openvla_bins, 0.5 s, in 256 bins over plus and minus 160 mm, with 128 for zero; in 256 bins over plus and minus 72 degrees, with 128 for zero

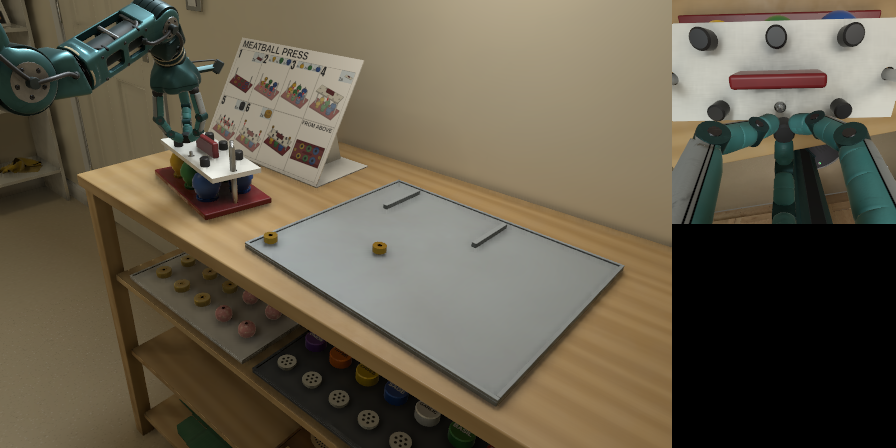R -306 -185 1034, 4 86 51, 10 51 -86, 13, tips 0 -14 151, 12 7 152, -14 8 151. Base. Camera 468, 3 -88 -47

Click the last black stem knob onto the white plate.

130 138 140 128 128 128 31 128 128 128 128 128 128 129 128 128 128 128 128
